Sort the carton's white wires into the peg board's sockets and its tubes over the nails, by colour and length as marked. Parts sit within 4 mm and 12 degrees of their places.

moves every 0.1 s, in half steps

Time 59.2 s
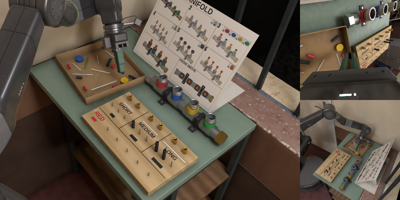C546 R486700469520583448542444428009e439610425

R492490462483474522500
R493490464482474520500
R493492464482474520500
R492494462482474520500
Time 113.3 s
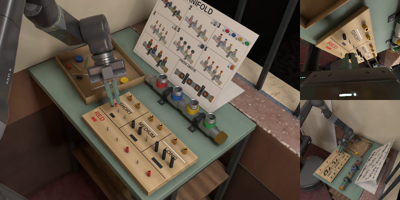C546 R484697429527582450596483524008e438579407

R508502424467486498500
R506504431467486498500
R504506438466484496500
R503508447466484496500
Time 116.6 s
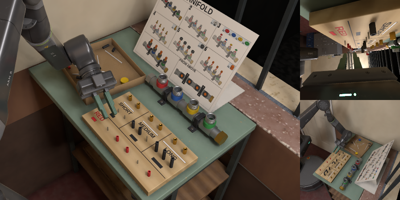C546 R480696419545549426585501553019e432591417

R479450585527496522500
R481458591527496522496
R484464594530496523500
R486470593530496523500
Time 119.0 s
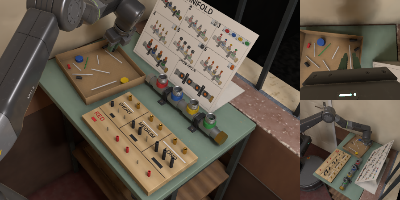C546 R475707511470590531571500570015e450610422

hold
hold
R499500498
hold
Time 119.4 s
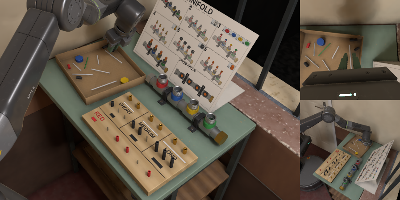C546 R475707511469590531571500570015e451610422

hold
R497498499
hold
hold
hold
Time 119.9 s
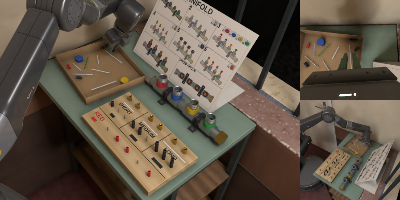C546 R474708511469590531571500570015e450610422

R499514498
R501528497
R501530497500502500500
R499522498
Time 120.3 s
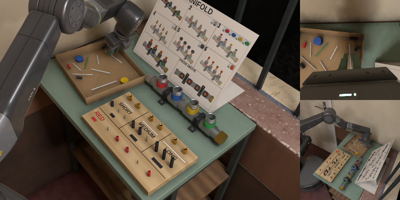C546 R475712511470590531572500570015e451612423

R499514498
R499508498
hold
hold
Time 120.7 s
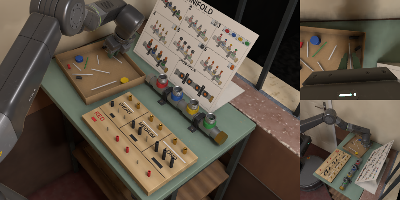C546 R474715511470590531572500570015e451614423

R499498498500500500485
hold
hold
hold
hold
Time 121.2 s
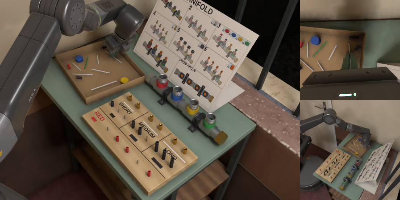C546 R474715511470590531572500570003e451614423

R502490495497500497500
R505480490493500492500
R509472477486500486500
R518470463478500481500
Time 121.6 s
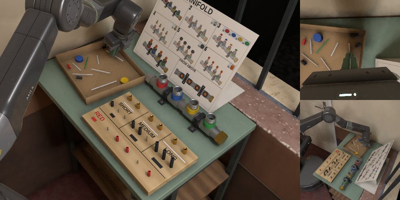C546 R476711508477594524572500570003e449611423

R529468446474502478500
R537466428474502476500
R544466413472502476500
R549468404472502476500
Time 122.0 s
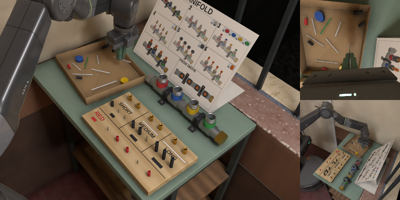C546 R485704491494600504573501568003e447601419

R552472401474502478500
R551474399477502479500
R551476399478502481500
R553476398478502481500
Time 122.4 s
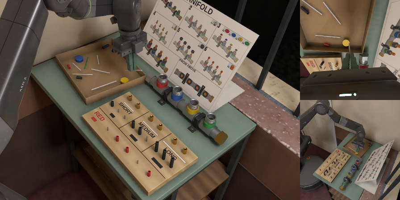C546 R496698470509599487574501567003e448591413

R553480398478500481500
R551482399478500481500
R553482398478502483500
R553482398478502483500
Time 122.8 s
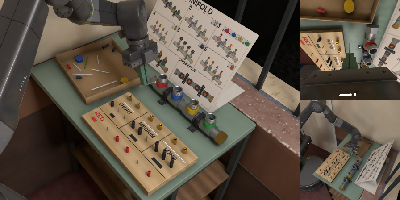C546 R507695451521594474575502566003e451584407

R553486398478502481500
R551486399480502480500
R551488399480502480500
R551490399478500481500
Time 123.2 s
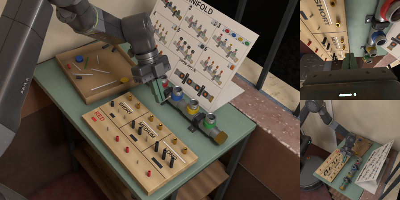C546 R520691426535583457576501565003e455580401

R553492398475502480500
R552494401474502476500
R548498407472502476500
R541502416472502476500
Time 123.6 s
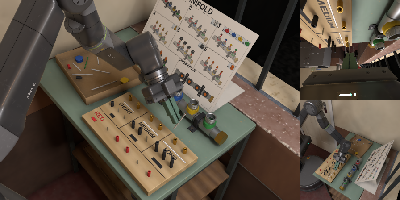C546 R531691405547566442577501564003e462581398

R534508431473502474500
R526510450474500476500
R515510471478500481500
R505510485486500486500
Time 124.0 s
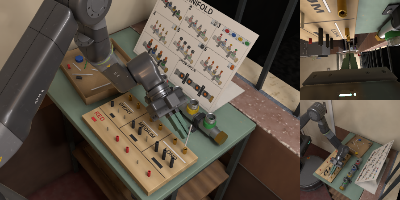C546 R536693396556546431578500563003e468589400

R500506494493500492500
hold
hold
R500498500
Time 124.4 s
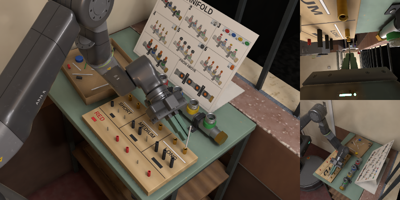C546 R536694395557544430578500563003e469591402

hold
R499502496
R500506496
R501510497
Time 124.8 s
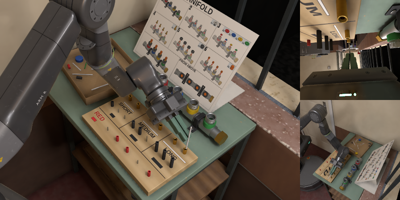C546 R537695395557544430578500563003e469592402

R499512498
R497516499
R497522499
R499518498
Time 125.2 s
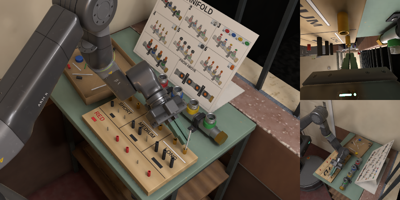C546 R537698395557544430578500563003e470595403

R499510498500500500512
R499504498
R499502498
hold
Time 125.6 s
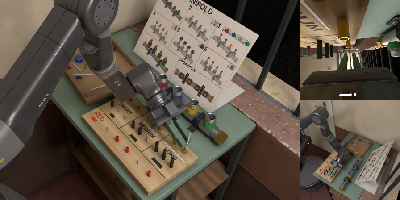C546 R537700395557544430578500563015e471596404

R498496501
R489488511
R480478525502502499500
R470474544511506500500
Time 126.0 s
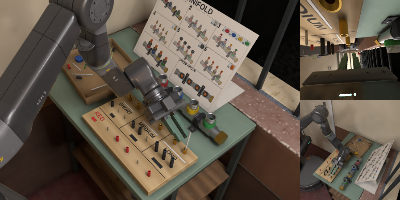C546 R534697399556545430578499562015e469595404

R463474559519512504500
R457478572526518505500
R453482584530520506500
R449484590530518506500
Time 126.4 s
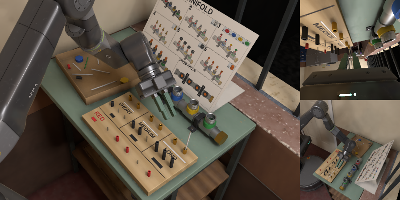C546 R526693414547558433585492552015e460590407

R448488593528518506504
R449492596528518506500
R449496596526518505500
R448498595526516505500
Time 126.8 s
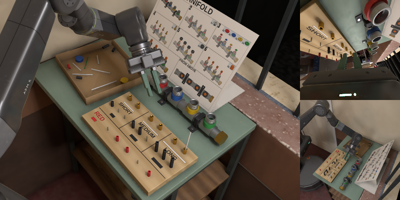C546 R514691435535573442592486538019e453591411

R449500596526516505500
R449500596526516505500
R449504596526516505500
R449506596526516505500
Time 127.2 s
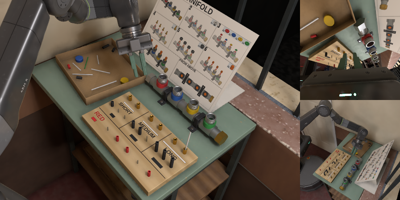C546 R503692458526585453596484523019e447596416

R449506596526516505500
R450510598526516505500
R450512598526516505500
R452514598527518505500
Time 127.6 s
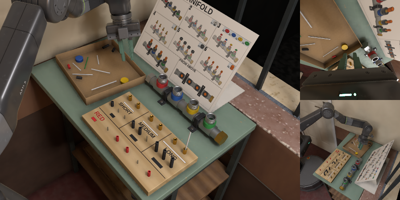C546 R490695483516594469599485506019e443605423

R451514596530518506500
R454518592532518505500
R457522589532520505500
R462524579532520505500
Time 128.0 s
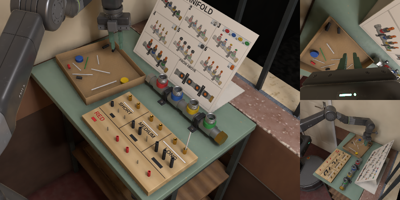C546 R479699504510599490599489488019e439614427

R468524568533520507500
R475524552533520507500
R483524539530518506500
R490522523525514503500
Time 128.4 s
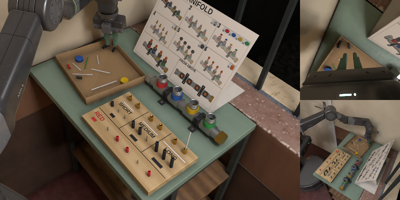C546 R474705515505599511596498472019e437615428

R495520510516510502500
hold
hold
R501498497502500499500
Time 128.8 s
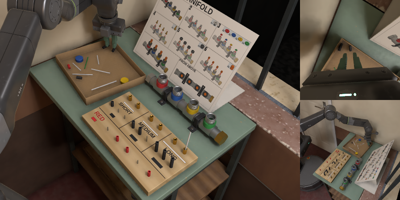C546 R474707516505599516595500469019e437614428

hold
hold
R501498497
hold
hold
R501498497
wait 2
R504516500500496500500
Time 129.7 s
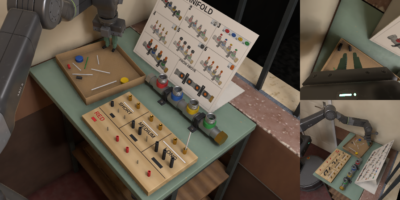C546 R474707516505599516595500469019e437613427

R507532502500492500500
R504534500500494500500
R501524497
R499514496
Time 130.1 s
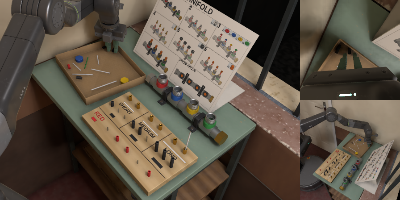C546 R475714516504599516596500473019e438618429

R499508498
hold
hold
R501498497500500500481
hold
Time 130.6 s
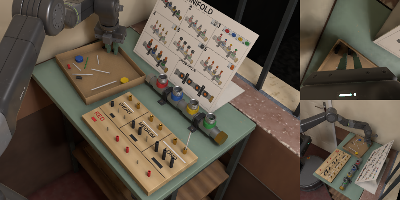C546 R475715516504599516596500473019e438619429

hold
hold
hold
hold
R499496498
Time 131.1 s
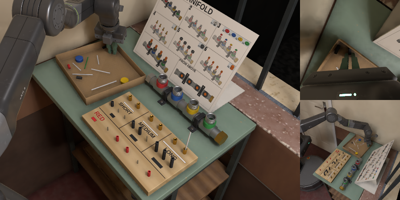C546 R475715516504599516596500473009e438619429

R499494498
R499492496
R499494492
R498496488
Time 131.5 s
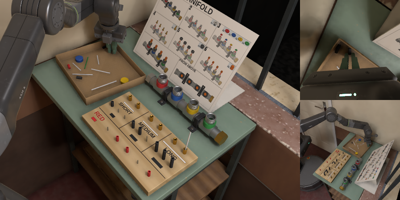C546 R475714516504599516596500473009e438618429

R496500484
R494502485
R496502491
R499502496500500500510
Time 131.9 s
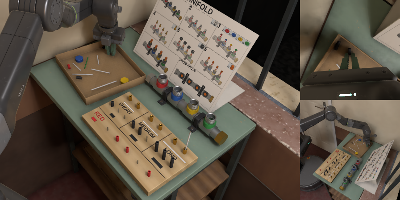C546 R474715513504599516596500473009e438615428

hold
hold
hold
hold
